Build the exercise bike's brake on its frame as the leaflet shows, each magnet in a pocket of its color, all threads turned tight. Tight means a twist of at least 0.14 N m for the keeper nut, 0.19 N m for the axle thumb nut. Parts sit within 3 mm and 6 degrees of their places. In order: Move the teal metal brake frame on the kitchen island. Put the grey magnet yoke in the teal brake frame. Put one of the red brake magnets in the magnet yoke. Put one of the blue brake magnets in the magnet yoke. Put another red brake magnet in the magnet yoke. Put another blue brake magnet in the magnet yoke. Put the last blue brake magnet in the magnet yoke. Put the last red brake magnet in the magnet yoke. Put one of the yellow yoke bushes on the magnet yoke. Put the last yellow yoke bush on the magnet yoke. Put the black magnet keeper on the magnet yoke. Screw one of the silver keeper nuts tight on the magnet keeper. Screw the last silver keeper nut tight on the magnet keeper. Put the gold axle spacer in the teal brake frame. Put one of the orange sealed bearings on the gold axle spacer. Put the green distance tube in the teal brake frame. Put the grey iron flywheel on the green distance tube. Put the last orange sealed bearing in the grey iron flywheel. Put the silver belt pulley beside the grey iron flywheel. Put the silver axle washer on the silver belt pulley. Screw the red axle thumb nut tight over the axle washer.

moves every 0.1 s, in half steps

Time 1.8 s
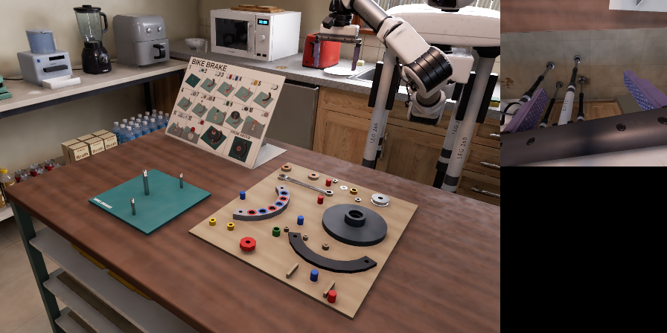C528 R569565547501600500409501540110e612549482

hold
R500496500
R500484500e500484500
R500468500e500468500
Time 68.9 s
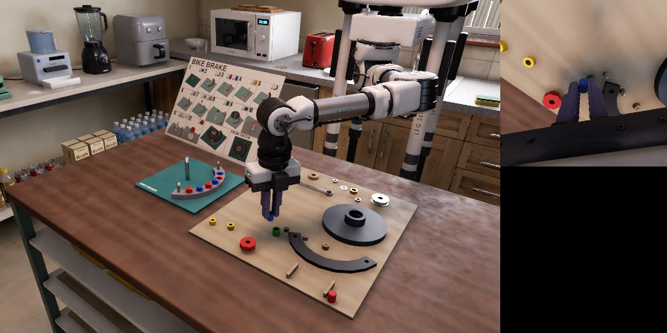C528 R513620423501600500593499537013e596557457

R431500615502516499500e473496503
R433500614500514500500
R435500613501514502500
R436500615503516501500
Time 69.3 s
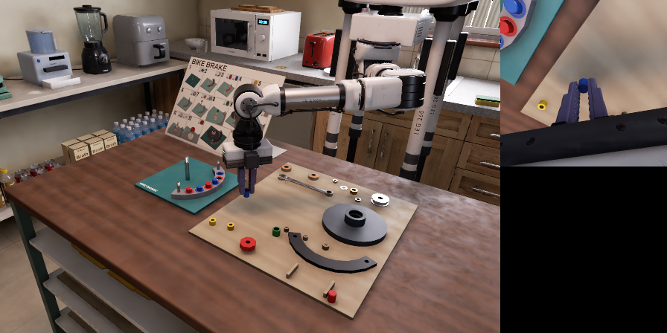C528 R499620447501600500596499527013e588556458

R436500615502516499500
R437500612500514500500
R443502601500512500500
R449506587500512500500
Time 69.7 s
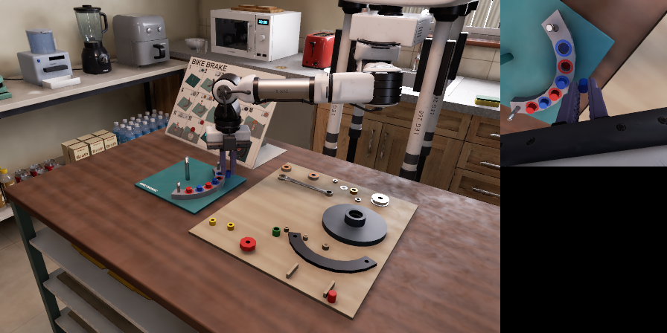C528 R487620470501600500599499517013e576555461

R463512563
R478514539501506502500
R490510518
hold
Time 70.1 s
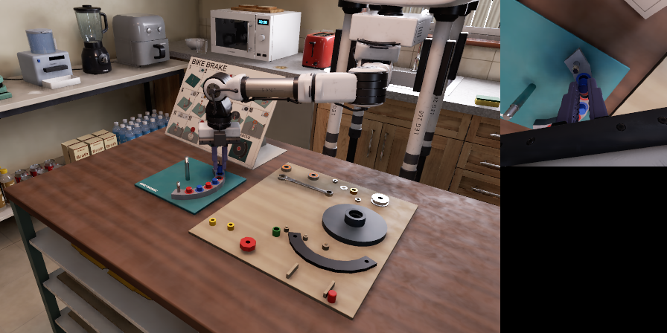C528 R481623480501600500599499512013e570556463

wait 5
R500498500
hold
R500498500
hold
hold
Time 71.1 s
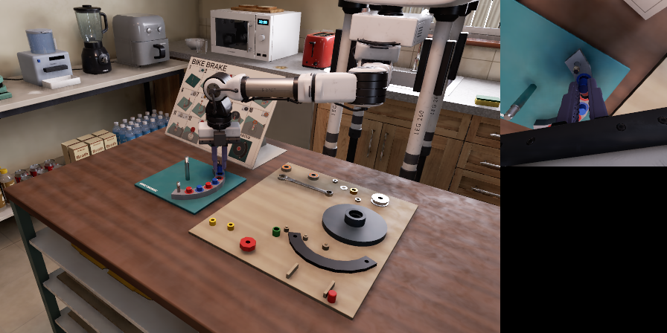C528 R481623480500600500599500512013e570556463

R500502500
R500504500
R500508500
R500510500
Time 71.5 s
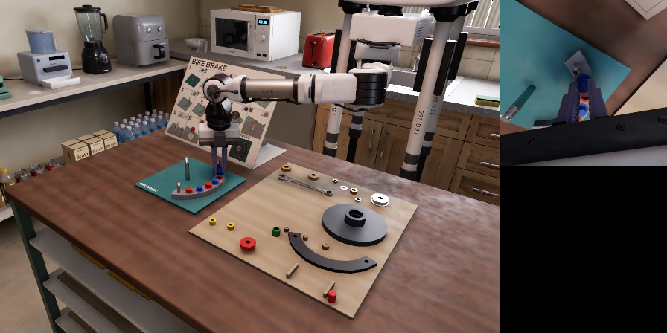C528 R481624480500600500599499512013e570557463

R500512500
R500512500
R500500500
hold
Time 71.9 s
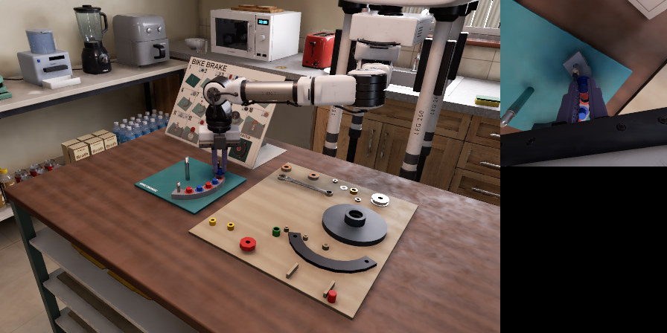C528 R481625480501600500599499512013e569557463

hold
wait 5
R501500502
hold
R501502502
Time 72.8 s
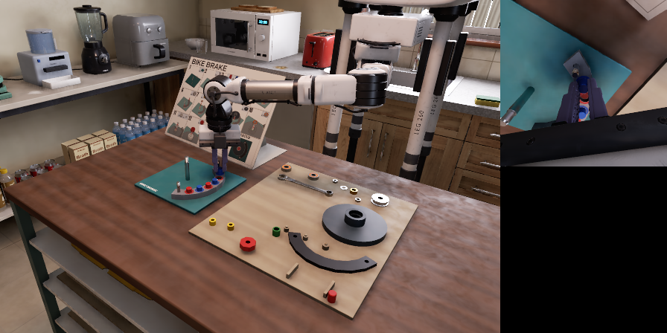C528 R482625480500600500599500512013e570557463

R500502500
R500502500
R500506500
R500510500
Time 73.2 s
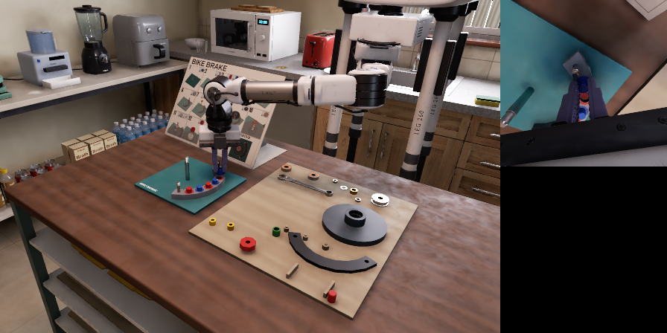C528 R482625480500600500599500512013e570557463

R500508500
hold
hold
R500500500500500500510
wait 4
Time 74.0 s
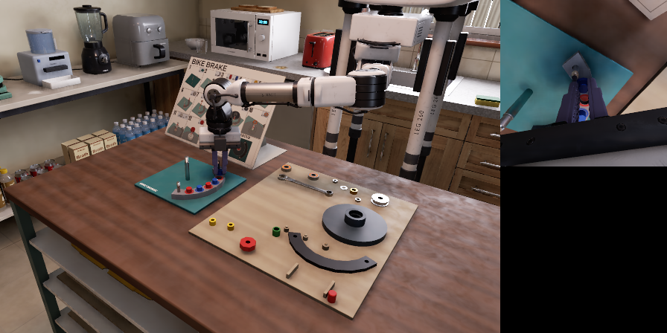C528 R482626480501600500599499512013e569558463

hold
hold
hold
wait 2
R500486500
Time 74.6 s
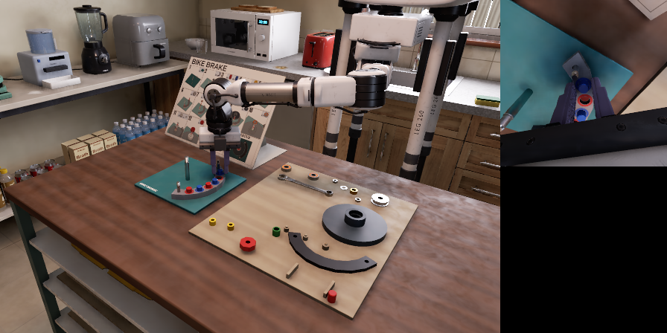C528 R482626480501600500599499512023e569558463

R501470497
R508468488499498498500
R516476473499496498504
R528488446497492499500
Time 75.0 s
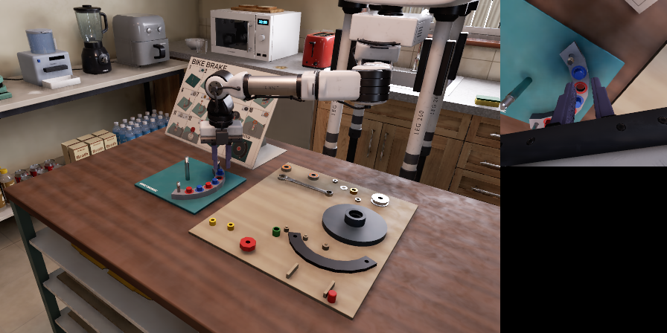C528 R484620476501600500599499514023e571555462

R543496421493488499500
R556500400491486500500
R562500390491486500500
R566500384492484497500
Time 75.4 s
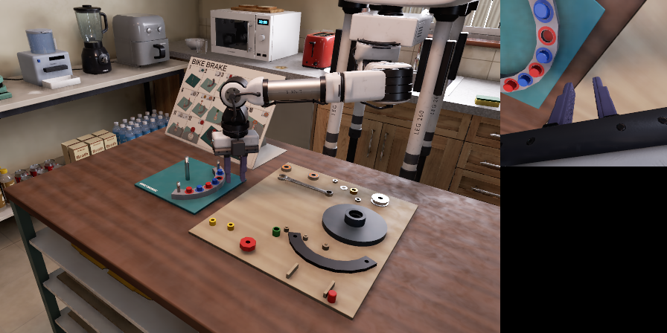C528 R495620455502600494597500524027e583553460

R565500382491484495500
R565500382491484495500
R566500384490484498500
R566500384490484498500
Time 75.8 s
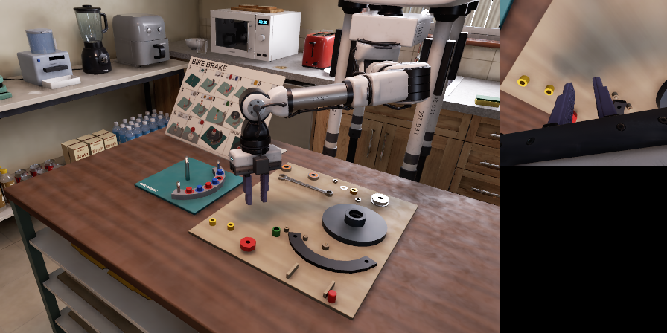C528 R507620433505599489594499534027e592552458

R566500384489484496500
R566500384491484495500
R566500384491484495500
R568500383491484495500
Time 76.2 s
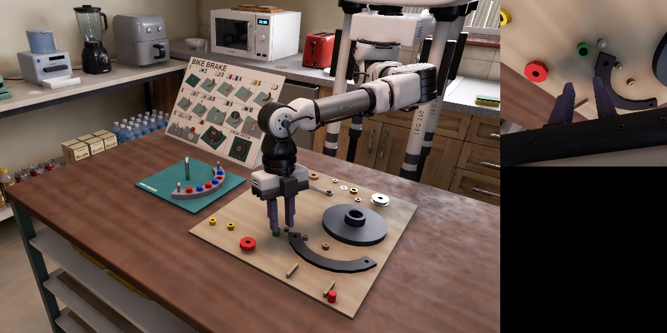C528 R522620406510598483589499546027e596553458

R566500384491484495500
R566502384491484495500
R565504387491486495500
R559512398491486495500
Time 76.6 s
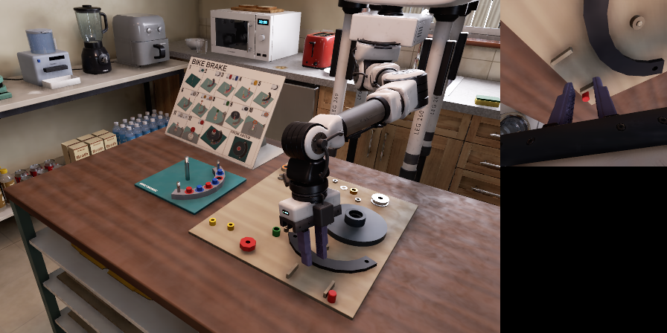C528 R536621381515597480583499556027e591557458

R550520411491488495500
R535518436494492496500
R520512462497496497500
R508504483497498499500
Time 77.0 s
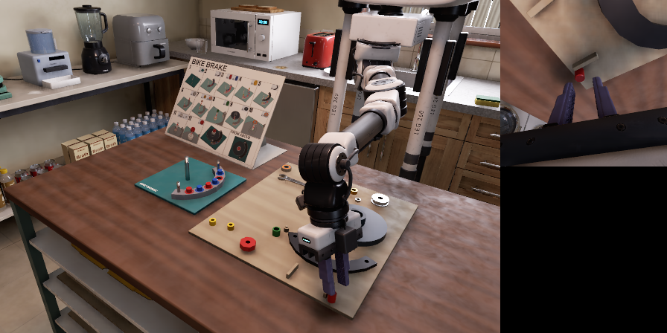C528 R543624370519596478580499560027e581563459

hold
R499500498
hold
hold
R494506501
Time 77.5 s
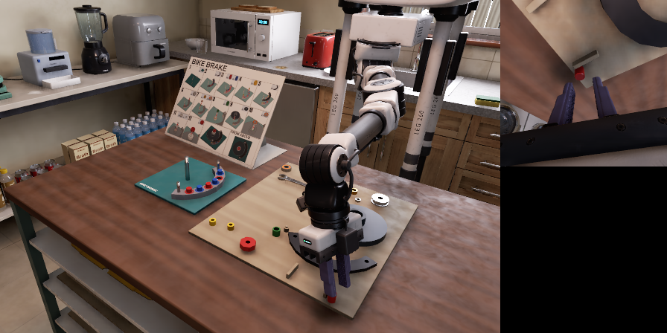C528 R543624369519596477580499560027e580563459

R492512501
R494518501
R497518499
R500516500
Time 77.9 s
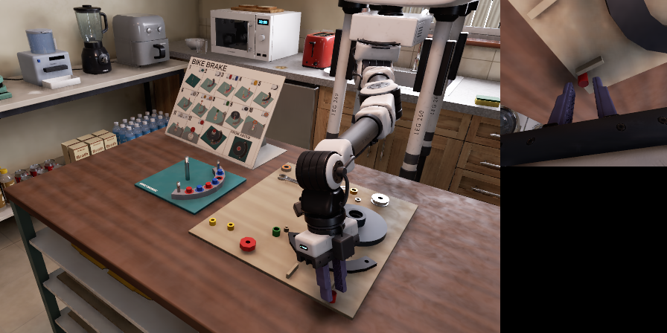C528 R541628369518596477580499560027e579565459

R500510500
R502504499
hold
R500500500500500500473
hold
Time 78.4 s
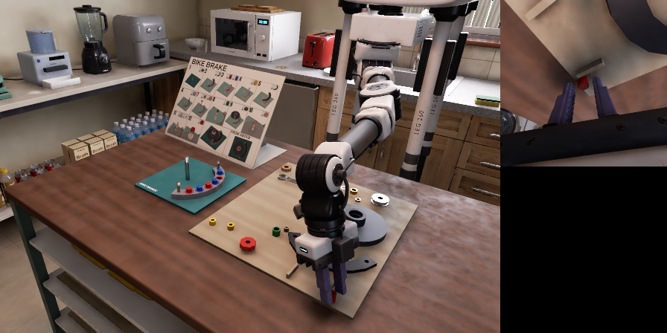C528 R542628369518596477580499560027e579566459

hold
hold
hold
hold
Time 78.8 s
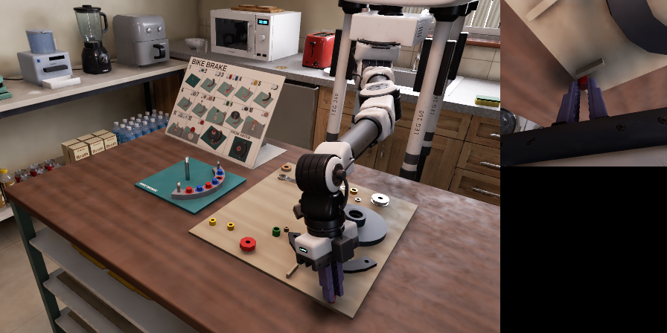C528 R541628369518596477580499560012e579566459

hold
hold
R500482500
R501462502
R494444511500502500500
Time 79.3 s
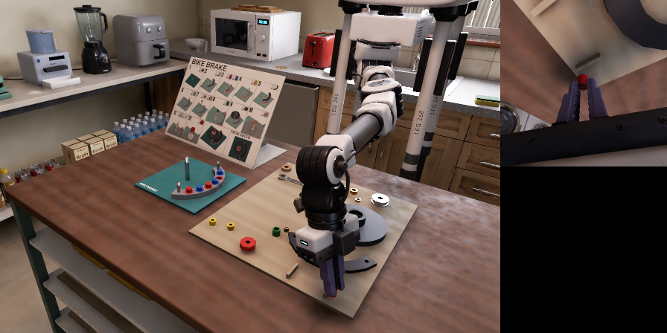C528 R541623370519596477580499560012e579564459

R485442524500506500500
R469460547500512500500
R457482570500516500500
R443496592500522500500
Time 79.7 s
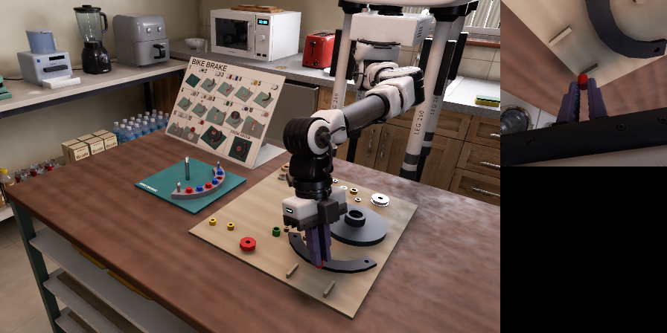C528 R536616379517595475584499554012e589555458

R435500604503524501500
R430500613503526501500
R430500613502526499500
R430500613502526499500
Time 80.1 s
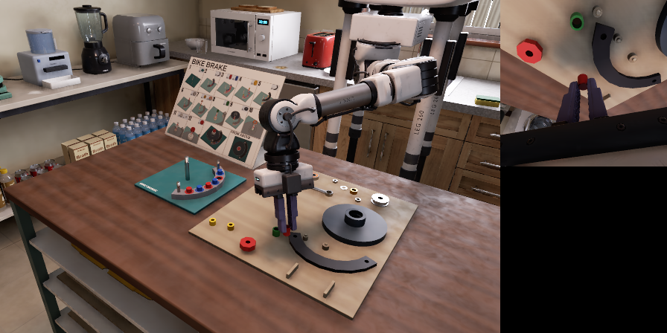C528 R521616404512595472593499536012e595550459

R430502613503526501500e492492501
R429502614501526502500e486494502
R430502613500526500500e475494503
R430500613502526499500
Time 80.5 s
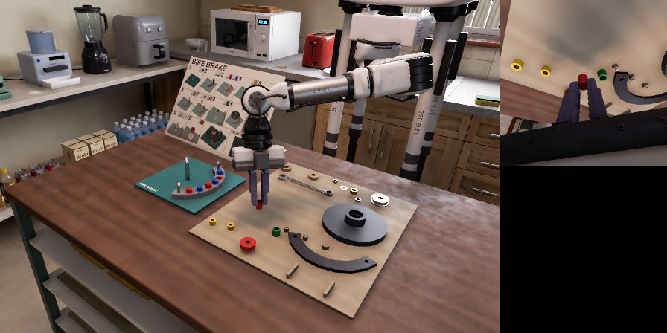C528 R507616428506595470598499517012e593547459

R430500613502526499500
R430500613502526499500
R430500613500526500500
R431500610501524502500
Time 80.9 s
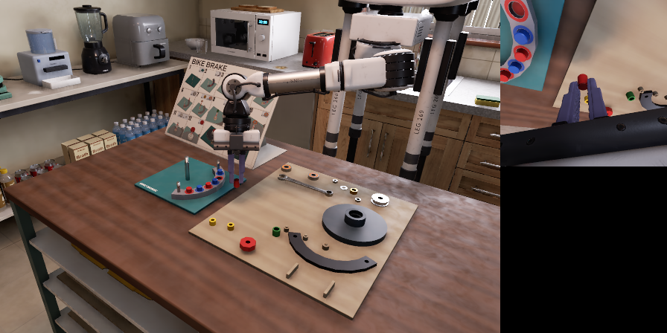C528 R493617452501595470600499498012e583546461

R434500607501524502500
R444502594502522499500
R455504575500518500500
R472516546500510500500
